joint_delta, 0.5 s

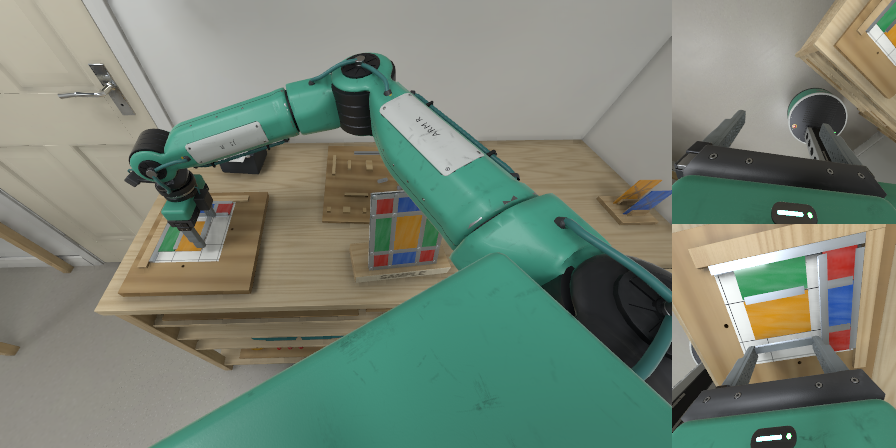R joints 94 6 -104 81 -84 77 9, 598 67 56, 0 0 -100, 90 -44 0, 81. L joints 127 83 -100 127 110 -108 47, 384 402 274, 0 0 -100, 0 -100 0, 110. Torso joints 583. Base. Head -28 52. Camera 121 -33 547, 54 -29 -79, -47 -88 0

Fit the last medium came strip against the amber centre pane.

R495502496502495495501490 B500500500
